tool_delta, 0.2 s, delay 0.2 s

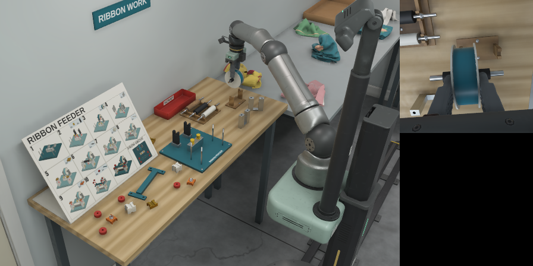R 177 994 1885, -1 100 0, 57 0 82, 30. Base. Camera 1174, 1 58 81, 100 -1 0

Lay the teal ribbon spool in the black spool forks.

R504381484499499500495
